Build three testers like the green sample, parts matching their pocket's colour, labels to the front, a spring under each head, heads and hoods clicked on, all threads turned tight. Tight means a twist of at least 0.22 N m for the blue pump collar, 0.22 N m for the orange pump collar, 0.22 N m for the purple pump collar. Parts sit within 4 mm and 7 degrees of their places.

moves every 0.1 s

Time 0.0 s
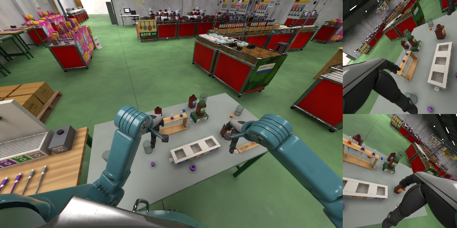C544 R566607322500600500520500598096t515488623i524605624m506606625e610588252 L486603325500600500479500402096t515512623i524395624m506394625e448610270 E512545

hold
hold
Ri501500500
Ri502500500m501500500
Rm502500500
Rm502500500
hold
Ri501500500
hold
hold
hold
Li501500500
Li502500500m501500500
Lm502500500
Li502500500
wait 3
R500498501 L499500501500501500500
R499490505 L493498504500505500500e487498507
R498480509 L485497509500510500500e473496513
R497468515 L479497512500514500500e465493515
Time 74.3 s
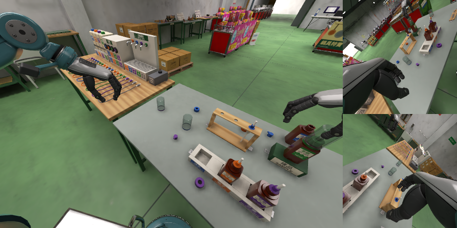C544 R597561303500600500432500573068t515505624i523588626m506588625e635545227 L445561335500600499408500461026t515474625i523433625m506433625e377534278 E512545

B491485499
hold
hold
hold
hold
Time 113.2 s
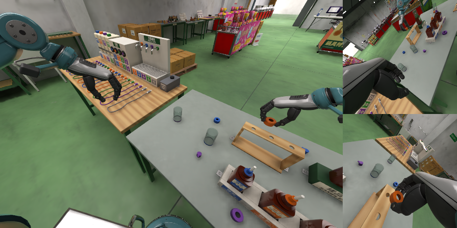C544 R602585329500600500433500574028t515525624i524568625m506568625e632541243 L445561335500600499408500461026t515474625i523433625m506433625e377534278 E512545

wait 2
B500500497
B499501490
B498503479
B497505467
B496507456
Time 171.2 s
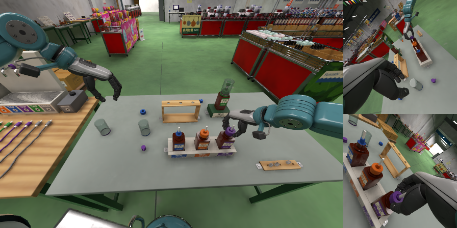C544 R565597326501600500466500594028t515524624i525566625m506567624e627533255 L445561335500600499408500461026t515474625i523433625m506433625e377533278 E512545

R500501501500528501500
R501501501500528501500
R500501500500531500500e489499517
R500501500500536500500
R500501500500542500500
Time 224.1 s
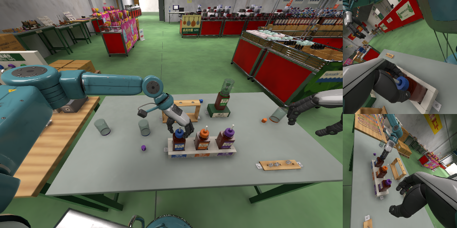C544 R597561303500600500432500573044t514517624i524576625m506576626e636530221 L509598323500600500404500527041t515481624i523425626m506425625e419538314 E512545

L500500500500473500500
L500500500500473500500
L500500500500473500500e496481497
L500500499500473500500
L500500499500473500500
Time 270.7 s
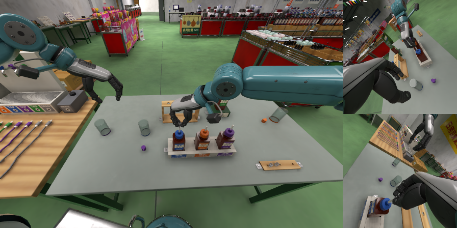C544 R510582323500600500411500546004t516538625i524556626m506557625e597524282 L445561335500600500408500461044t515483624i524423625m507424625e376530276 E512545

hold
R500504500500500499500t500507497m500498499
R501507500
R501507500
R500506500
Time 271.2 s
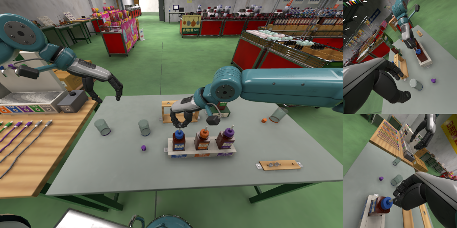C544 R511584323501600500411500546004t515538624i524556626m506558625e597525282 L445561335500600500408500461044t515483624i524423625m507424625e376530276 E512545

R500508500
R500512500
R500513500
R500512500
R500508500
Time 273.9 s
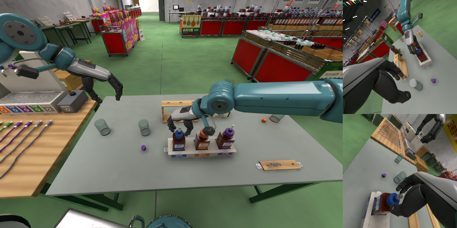C544 R511595323500600500411500546042t515519624i524575626m506575625e596530283 L445561334500600500408500461044t515483624i524423625m507424625e376530276 E512545

R500515501
R501511500
R500506500
hold
hold
R500500500t500503500i500496500m500497500
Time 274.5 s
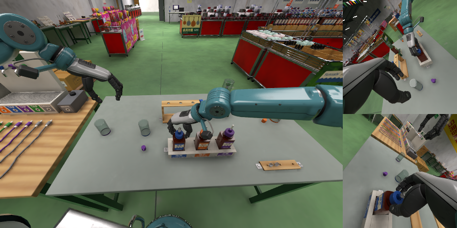C544 R511599323500600500411500546042t515519624i524575626m506575625e595532284 L445561335500600500408500461044t515483624i524423625m507424625e376530276 E512545

Rt500505500i500494500m500495500
Rt500505500i500494500
Rt500504500i500494500m500495500
Rt500504500i500494500m500495500
Rt500499500i500499499m500495500
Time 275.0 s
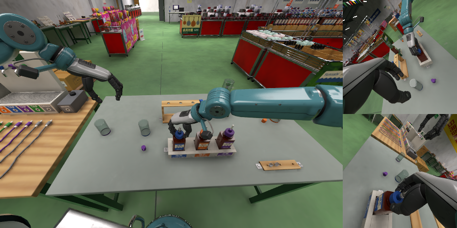C544 R510599323500600500411500546031t515523624i524568626m506569625e595532284 L445561335500600500408500461044t515483624i524423625m507424625e376530276 E512545

Rt500504499i500496499m500499499
Rt501515497i499492498m500495498
Rt502521495i499490498m500493497
Rt502519495
Ri498489497m500491497
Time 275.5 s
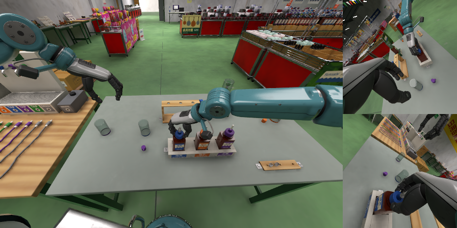C544 R511599323500600500411500546028t515525624i524567626m506568625e595532284 L445561335500600500408500461044t515483624i524423625m507424625e376530276 E512545

Ri498488497
hold
hold
R500500500500512500500
R500500500500523500500
R500500499500527500500
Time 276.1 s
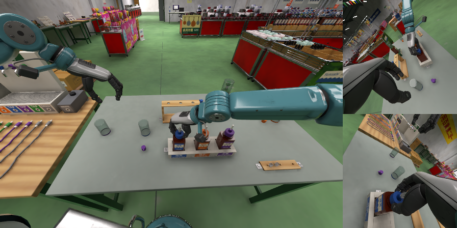C544 R510599323500600500420500560028t513524624i524566626m506568625e595530284 L445561335500600500408500461044t515483624i524423625m507424625e376530276 E512545

R501500500500526500500t505520495
R501500501500517500500t508522494i498488497m499489496
R501500501500507500500t511525493i497487496m499487495
Rt513526492
Rt514526492m499486495
Rt511520495i497490497m499490496
Rt504507499i499497499m500496499
Rt500499500i500501500m500501500
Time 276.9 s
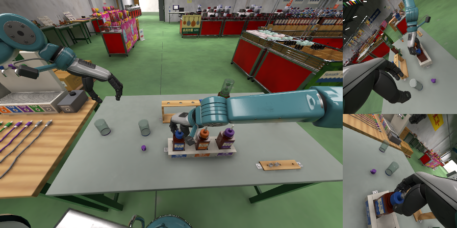C544 R510599323500600500436500577027t508525624i525565626m506569625e594531285 L445561335500600500408500461044t515483624i524423625m507424625e376530276 E512545

Rt500499500i500501500m500501500
Rt501498500i500502500m500502500
Rt501498500i500502500m500502500
Rt502495500i500507500m500505500
Rt504493501i499510500m500506500
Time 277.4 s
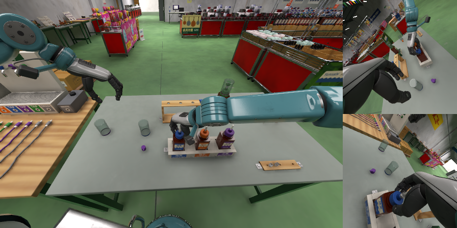C544 R511599323500600500437500578035t508521624i526570626m506572625e594531285 L445561335500600500408500461044t515483624i524423625m507424625e376530276 E512545

Rt505496501i498507500m500504500
Rt505498501
Rt503500500
Rt502500500
R500498500i500499500
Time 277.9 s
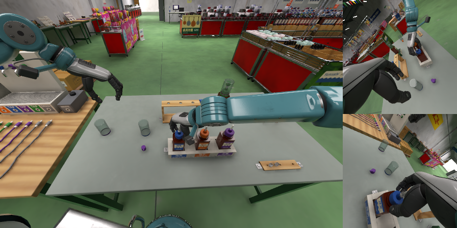C544 R511599323500600500437500578045t514517625i524577626m506576625e594531285 L445561335500600500408500461044t515483624i524423625m507424625e376530276 E512545

R500489500
R500478500
R500468500e500478496
R501463500500501500500t500503500i500496500m500497500e501474494
R505465502500502500500t500506500i500494500m500495500
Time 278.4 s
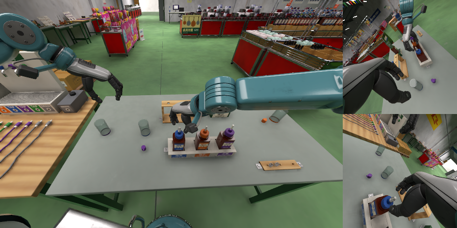C544 R511585323500600500438500578041t515518625i524574626m506575625e595523283 L445561335500600500408500461044t515483624i524423625m507424625e376530276 E512545

R513472505500503500500i500493500m500495500
R528479509500505500500t500505500i500493500m500495500
R541484512500506500500t500505500m500495500
R548491512500507500500t500502500i500498500m500498500
R551496510500507500500t501507499i499496499m500496499e530501476
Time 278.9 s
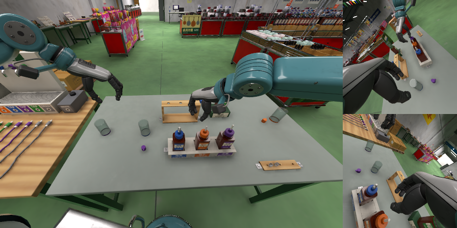C544 R530576329500600500446500584027t515525625i524566626m506568625e605519275 L445561335500600500408500461044t515483624i524423625m507424625e376530276 E512545

R552501506499507500500t500502500i500500499m500498500e528501475
R552503503499507500500
R553506500500507499500
R553508498500507499500
R552510495500507500500
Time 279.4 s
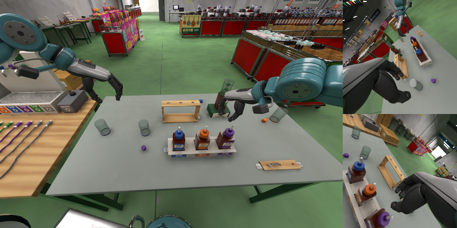C544 R558578329500600500458500591024t515527625i524566625m506566625e621523260 L445561335500600500408500461044t515483624i524423625m507424625e376530276 E512545

R550511493500507500500
R550512490500507500500e519509468
R549514488500507500500
R548515486500507499500
R547517484500507499500
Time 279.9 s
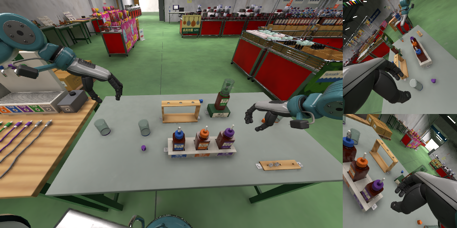C544 R585586323500600500470500595024t515527625i524566625m506566625e632529241 L445561334500600500408500461044t515483624i524423625m507424625e376530276 E512545

R546518483500507500500
R544520481499507500500
R543523480499507500500
R541525478500507500500
R538528477500507499500
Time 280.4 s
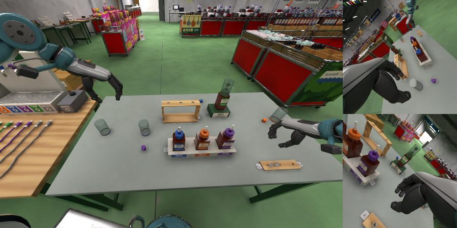C544 R609598312500600500483500599024t515527625i524566625m506566625e636537223 L445561334500600500408500461044t515483624i524423625m507424625e376530276 E512545

R535531477500507499500
R530535480500507500500
R523537483500507500500
R514532489500505500500
R506524494500504500500
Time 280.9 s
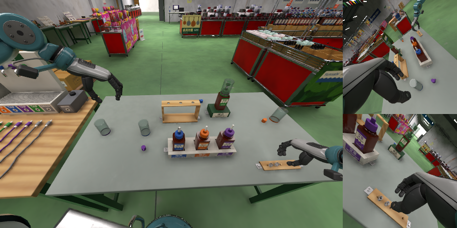C544 R621615303500600500494500600024t515527625i524566625m506566625e636541213 L445561334500600500408500461044t515483624i524423625m507424625e376530276 E512545

R501513498
hold
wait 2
R500504501
R500509501
R501514500
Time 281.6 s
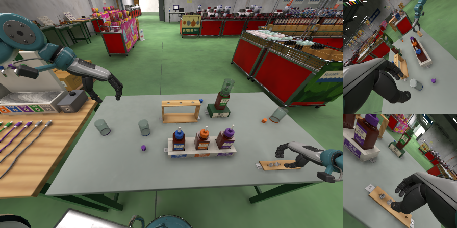C544 R621619303500600500495500600024t515527625i524566625m506566625e637542214 L445561334500600500408500461044t515483624i524423625m507424625e376530276 E512545

R501517500
R500517500e501498510
R500514500500500499500e500499509
R500509501
R500507499
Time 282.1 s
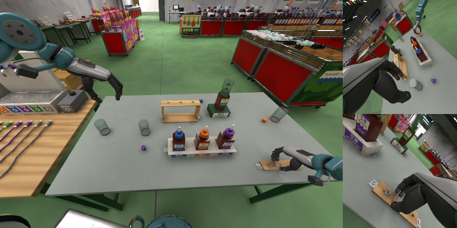C544 R621627303501600500495500600024t515527625i524566625m506566625e637542218 L445561334500600500408500461044t515483624i524423625m507424625e376530276 E512545

R500503500
hold
hold
Rt500503500i500499501m500497500
Rt500506500i500497501m500495500
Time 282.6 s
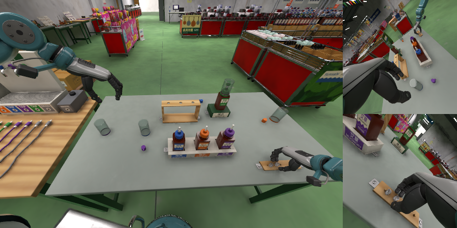C544 R621628303501600500495500600022t515528625i524566626m506565626e637542219 L445561334500600500408500461044t515483624i524423625m507424625e376530276 E512545

Ri500496500m500495500
Rt500506500i500494500m500495500
Rt500505500i500494500m500495500
Rt500505500i500494500m500495500
Rt500505500i500494500m500494500
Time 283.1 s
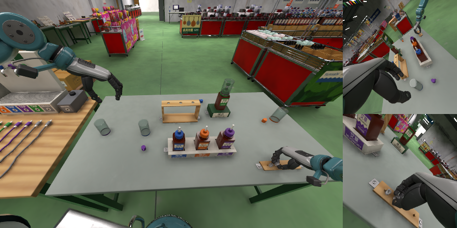C544 R621628303501600500495500600007t515536625i524558626m506557626e637542219 L445561334500600500408500461044t515483624i524423625m507424625e376530276 E512545

Rt500501500i500493500m500494500
Rt500504499i499498499m500499499
Rt501509497i499497498m500498498
R500500500i499499498
R500494500t501510497i499496498m500496498
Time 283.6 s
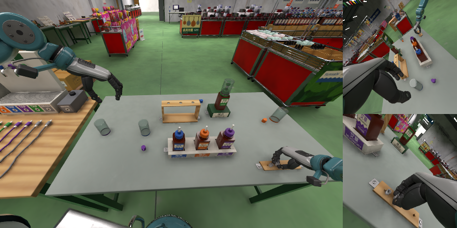C544 R621628303501600500495500600005t515537625i524557626m506556626e636542219 L445561334500600500408500461044t515483624i524423625m507424625e376530276 E512545

R500488500i499494498m500495498
R500482500
R500480500
R500487500
hold
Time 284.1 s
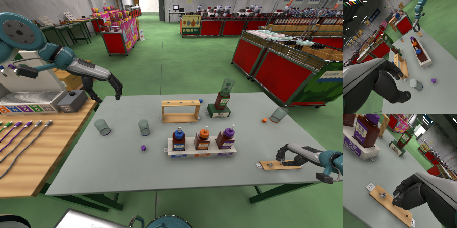C544 R621620303501600500495500600004t515537625i525556625m507556626e637541215 L445561334500600500408500461044t515483624i524423625m507424625e376530276 E512545

hold
R500500500
R499498500
R496489501500497500500
R492478502500494500500
R481469505500491500500
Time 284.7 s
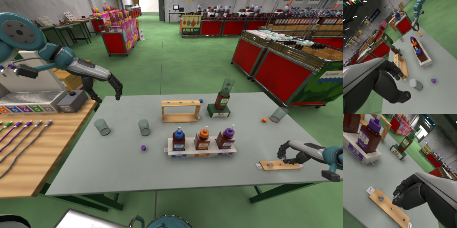C544 R619613304501600500489500599004t515537625i525556625m507556626e636541214 L445561334500600500408500461044t515483624i524423625m507424625e376530276 E512545

R470464508500489501500
R463464510500488500500
R459467510500487500500
R456470511500487500500
R455472512500488501500e498486529
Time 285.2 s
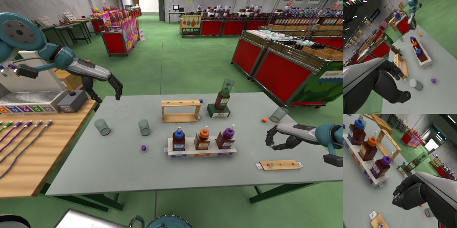C544 R597595309501600501467500594004t515537625i525556625m507556626e636537220 L445561334500600500408500461044t515483624i524423625m507424625e376530276 E512545

R454473512499488501500
R453475512500487500500
R452477512500487500500
R451478512500487501500
R451481513500488501500
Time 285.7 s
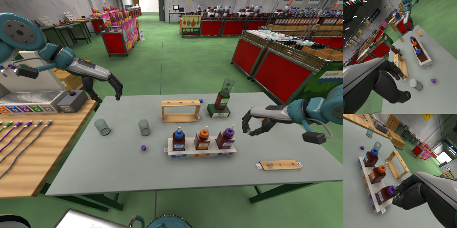C544 R574583315500600500447500585004t515537625i525556625m507556626e633529239 L445561334500600500408500461044t515483624i524423625m507424625e376530276 E512545

R450483513500488500500e483483540
R449485513500487500500e478483540
R449489513501487501500e476488539
R451496512501488501500e475493537
R456503511500489500500e475496533
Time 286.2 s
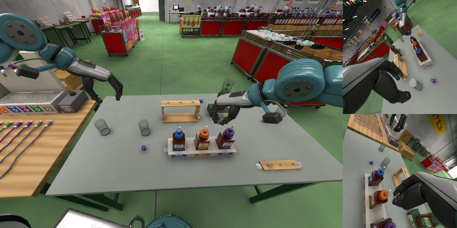C544 R544577322500600500428500569004t515537625i525556625m507556626e621522260 L445561334500600500408500461044t515483624i524423625m507424625e376530276 E512545

R470511508500491500500
R484516504501494501500
R495512501
hold
R500500500500500500500
